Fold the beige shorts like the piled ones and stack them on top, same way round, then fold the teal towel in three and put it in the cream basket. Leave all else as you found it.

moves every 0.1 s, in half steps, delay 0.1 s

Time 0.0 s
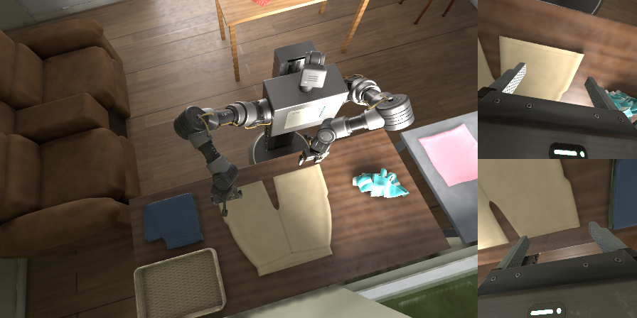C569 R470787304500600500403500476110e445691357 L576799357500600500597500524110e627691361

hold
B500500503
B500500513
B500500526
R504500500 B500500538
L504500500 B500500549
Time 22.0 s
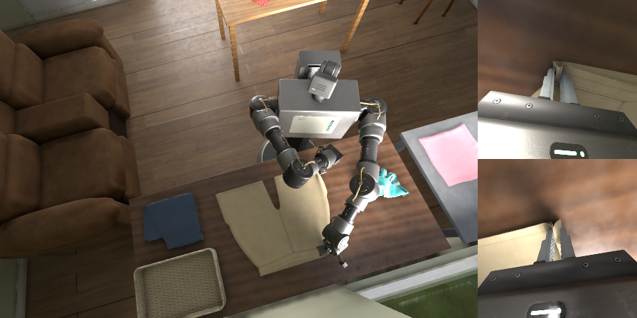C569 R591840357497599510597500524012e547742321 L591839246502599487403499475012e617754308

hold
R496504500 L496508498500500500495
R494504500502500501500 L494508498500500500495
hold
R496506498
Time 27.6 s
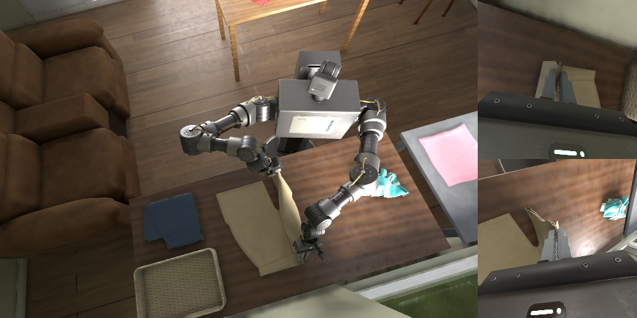C569 R532780339547587512585451520004e439723354 L556805239492584447404479482008e610735312

hold
hold
hold
hold
L500500500
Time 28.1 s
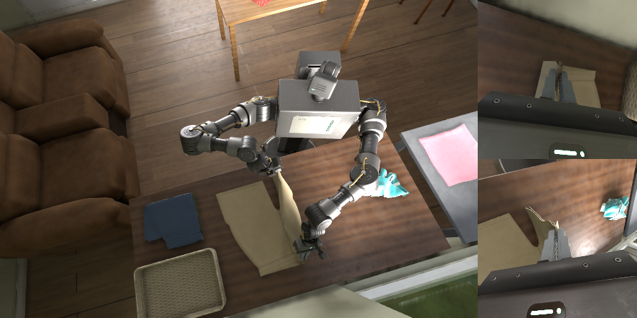C569 R532780339547587512585451520004e439723354 L556805239492584447404479482008e610735312

hold
hold
L500500500
hold
L502500501 B500500499
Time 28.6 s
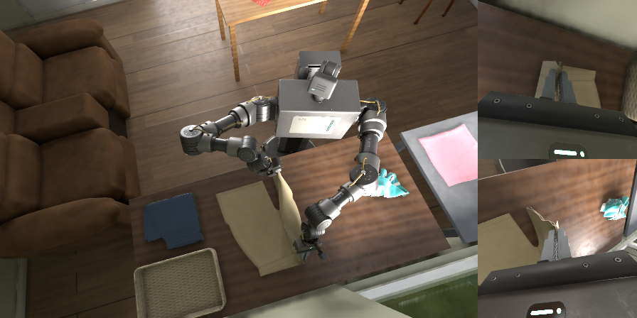C569 R532780339547587512585451520004e439723354 L556805239492584447404479482008e610735312

L504500500 B500500497
R503500499 L506498500500498500500 B500500495
R504500500500498500500 L506498500 B500500494
R505498498 L511500500500498500500 B501500493
R507498499500498500500 L515500500500498500500 B501500491
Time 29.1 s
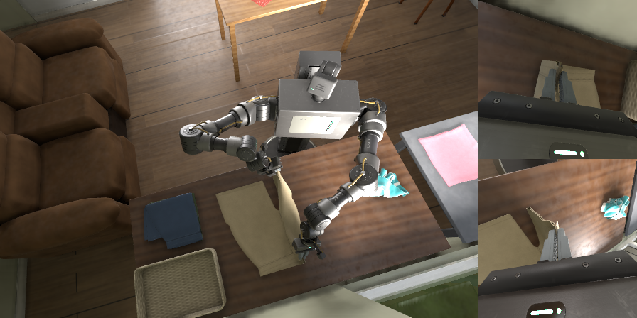C569 R531780339547587511585451520004e439722355 L555805239491584447404479482008e609735311

R510500497500496500500 L520500499500496500500 B501500489
R510500497 L522498498 B500500488
R510498496501496498500 L526498500500496500500 B500500487
R515498495499496497500 L530498499500496500500 B501500486
R517500494498494499500 L536500497500494500500 B501500484
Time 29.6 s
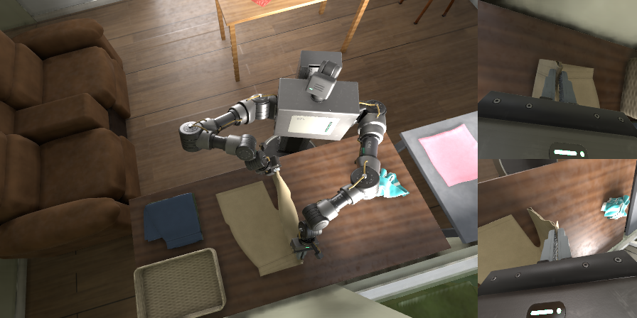C569 R530780340548587511585451518004e438722359 L552805239491584447404479483008e610734307

R518500492500494500500 L536502495500494500500 B501500483
R519498490500494500500 L540500497500494500500 B501500482
R521498491500494500500 L544498498500494500500 B501500481
R521500491500492500500 L548498498500492500500e540488492 B501500479
R523500492500492500500 L551500497500492500500e538488492 B501500479
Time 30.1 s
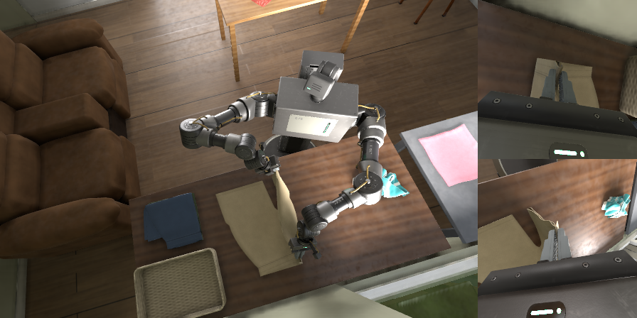C569 R529780340548587510586451518004e439721361 L551805239490584447404479484008e611733303

R523498490500492500500 L553500496500492500500 B501500478
R526498489500492500500 L556500495500492500500 B501500478
R526500489500490500500 L558500495500490500500 B502500476
R529500488501490498500e525490476 L560500496500490500500 B502500476
R527500487501492498500e525492476 L560500496500490500500 B501500476
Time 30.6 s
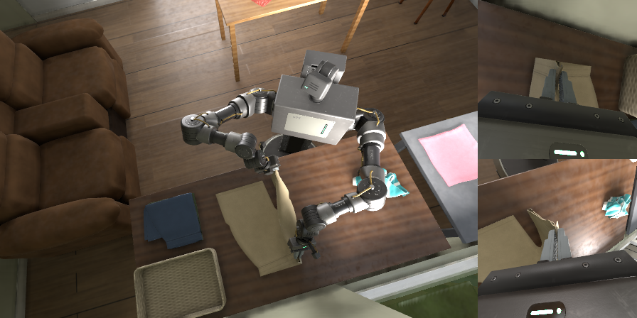C569 R529780340548587510586451517004e440719366 L549805239490584447404479485008e612731295

R529498488498490499500e526492474 L562498495500490500500 B501500475
R530498489498490499500 L565498494500490500500 B501500475
R529498486500490500500 L565500494501490498500 B501500476
R529500486500490500500 L567500495500490500500 B501500476
R529500486500490500500 L567498495500490500500 B502500475
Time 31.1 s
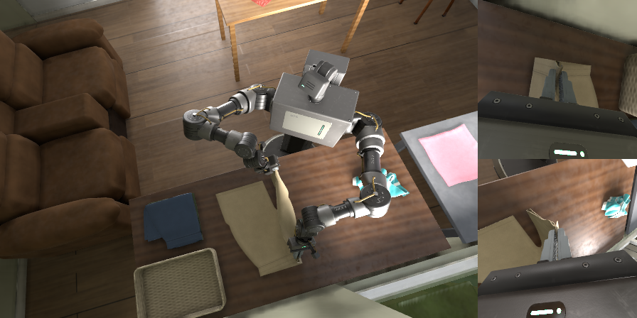C569 R529780340548587510586451517004e442718370 L549805240489584447403479485008e613730289

R529500488500490500500 L565500494500490500500 B502500475
R529500488500490500500 L563500493501490498500 B501500476
R529500488500490500500 L565500494500490500500e547492495 B501500476
R529498486500490500500 L566498497500490500500 B501500477
R529498486500492500500 L564500496500490500500 B501500477
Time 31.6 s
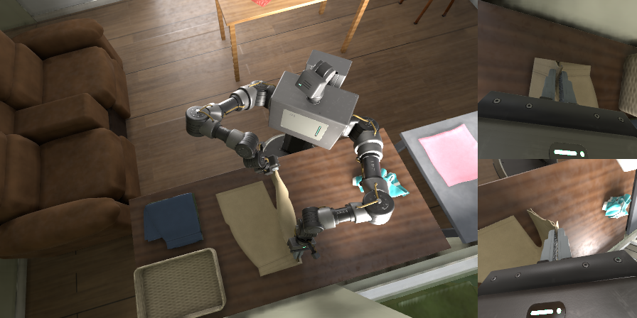C569 R529780340547587510586451517004e445717373 L549805240489584447403478485008e614729284

R529500488498492499500 L561500494500490500500 B501500478
R529500488499490497500 L561500494500490500500 B502500478
R526498489501490498500 L558500495501490498500 B502500480
R524500488500492500500 L556500495501490498500 B501500481
R524500488500492500500 L556500495500492500500 B501500482
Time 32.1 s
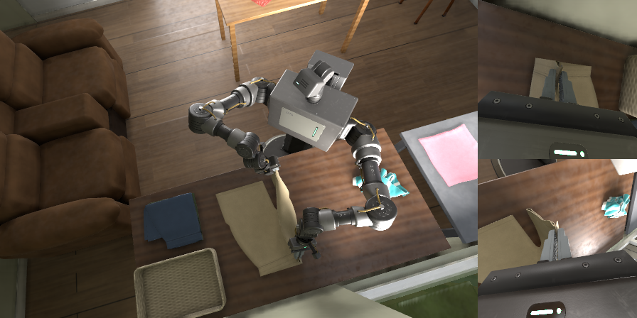C569 R529780340548587510585451518004e447716376 L550805239490584447404479484008e614728279

R523498490500492500500 L553498498500492500500 B501500483
R523498492500492500500 L549500496500492500500 B501500484
R519500490500494500500 L545500495500492500500 B500500485
R519500490500494500500 L543500496500494500500 B500500487
R518500492500494500500 L540498497500494500500e530494501 B501500488
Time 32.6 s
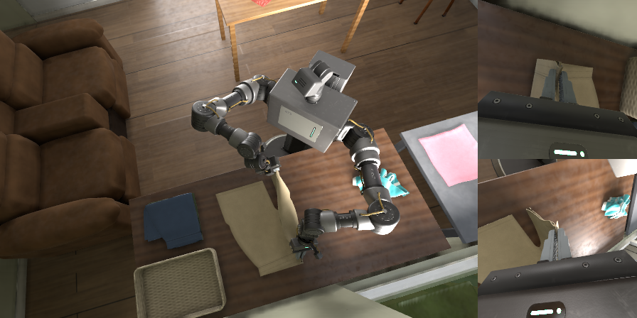C569 R530780340548587511585451518004e451715378 L552805239490584447404479483008e616729275

R517498494498494499500 L536498497500494500500 B501500490
R514500493498494499500 L529500497500494500500 B501500491
R513500494500496500500 L527500498 B500500493
R510498496500496500500 L524498499500496500500 B500500494
R510498497 L522498498 B500500496
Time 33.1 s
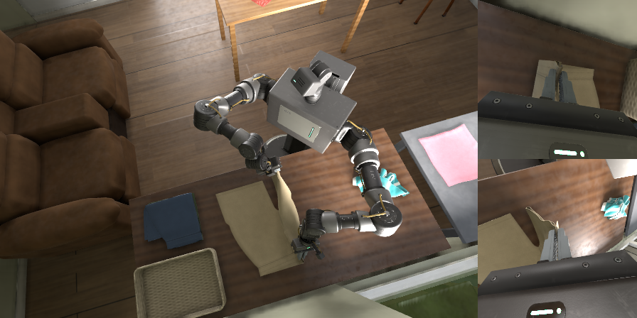C569 R531780339547587511585451520004e454715379 L554805239491584447404478482008e617728273

R508500497500498500500 L518500499500498500500 B500500497
L509500499
R504500502501498498500 L508500501500498500500 B501500498
R507498503 L514498503 B503500495
R511498505500498500500 L519500506500498500500 B505500490
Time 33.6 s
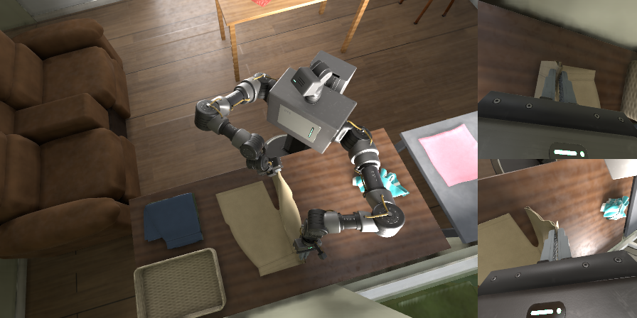C569 R532780339548587511585451520004e454715378 L556805239491584447404478482008e619728273

R515500506500496500500 L524500510500496500500 B506500486
R519500508500496500500 L530500510 B507500483
R525500508500496500500 L540498512500496500500 B509500481
R527498507500494500500e518492488 L549500511501494498500 B510500480
R530498506501492498500e520492487 L554502511501492498500 B510500479
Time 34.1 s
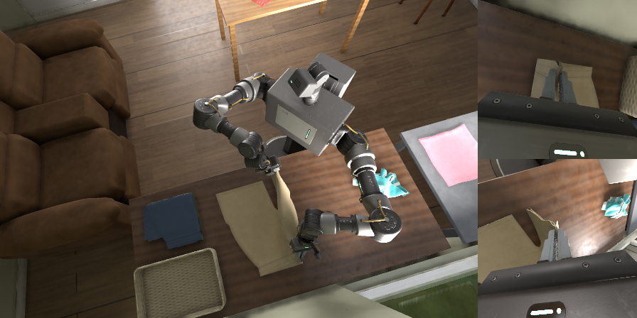C569 R530780340547587510586452518004e452714380 L551805239490584447404478484008e614728266

R533500505501492498500 L557500508500492500500 B509500479
R533500505500492500500 L559498509500492500500 B509500479
R532498502500494500500 L559498509500492500500e545494505 B508500481
R530498501500494500500 L555500507500492500500e538488507 B507500484
R526500500500492500500 L550500505500492500500e536490506 B506500487
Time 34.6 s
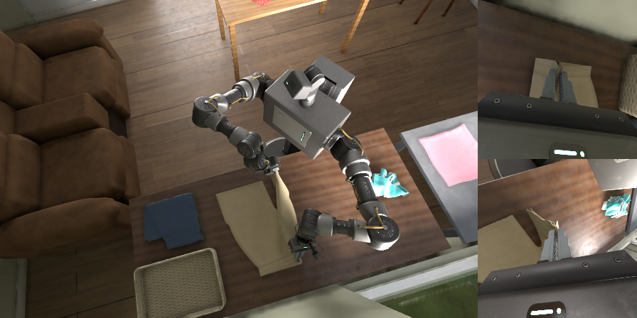C569 R529780340548587510586451517004e452713381 L550805239489584447404478485008e612728262

R522500498 L543500505501494498500e528496505 B505500490
R516500498498496499500 L536500502501496498500e526500504
R512498496498496499500 L526498500500496500500
R510498497500496500500 L522498498
R508498497 L517500500498496499500
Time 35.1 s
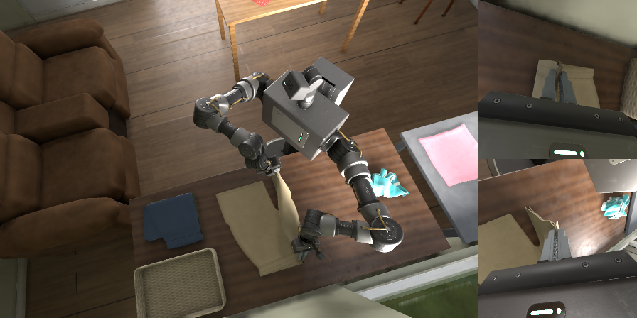C569 R531780339547587511585451520004e454713380 L554805239491584447404479482008e614727260

R503500499501498498500 L509500499
R500500500
L500498500500500500500
hold
hold
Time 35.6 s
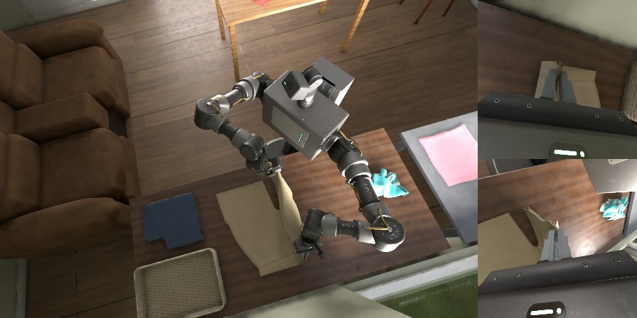C569 R532780339548587512585451520004e455713379 L556805239492584447404479481008e616728260

L498500499
R497500501
R499500502 L499498502
hold
L502500501
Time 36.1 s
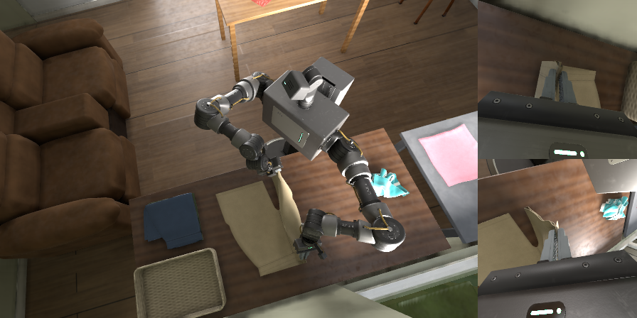C569 R532780339548587512585451520004e455713379 L556805239492584447404479481008e616727260

hold
hold
hold
hold
hold
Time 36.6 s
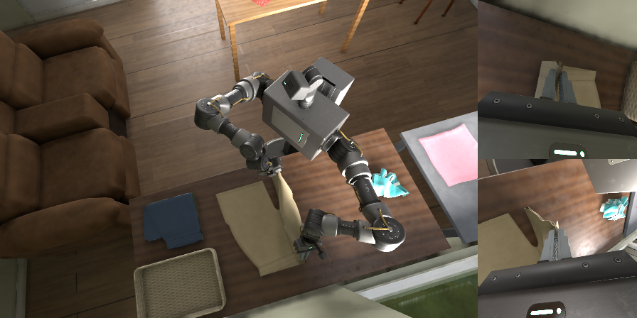C569 R532780339548587512585451520004e455713379 L556805239492584447404479481008e616728260

L500498500
hold
hold
hold
hold
hold
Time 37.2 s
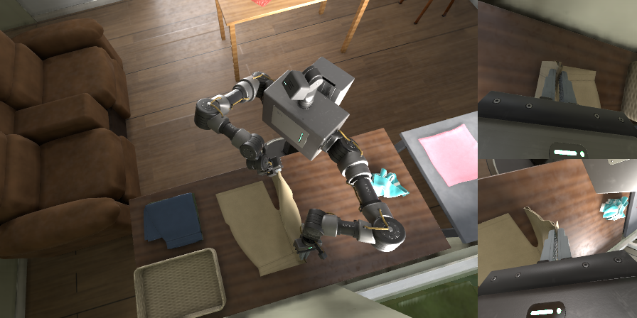C569 R532780339548587512585451520004e455713379 L556805239492584447404479481008e616728260

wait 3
R493496497 L496498498
R484494496 L493496495501500498500e490486503
R476492495 L489494491502498494500e480478503
R470492494 L486492488502498494500e474474505
R463490491501500498500 L482494486503498493500e465472505
R457494489 L478494485501496492500e454466507
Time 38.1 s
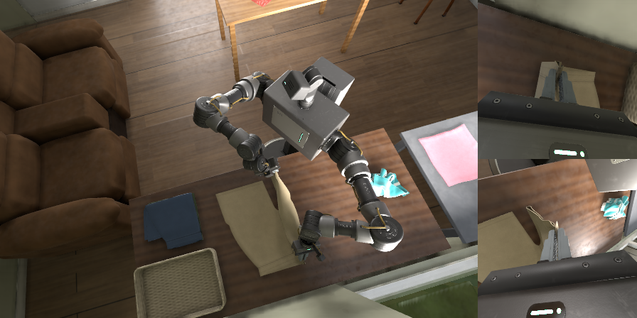C569 R528779337548587512585451520004e453712381 L554804237495585448404482480008e612724261

R451500487 L473498487505496489500e442466509
R445506486 L470502488505496487500e435468511
R445516486 L470506490505496487500e432482509
R445524486 L469512492505496487500e433494505
R448528485 L471516492505498487500
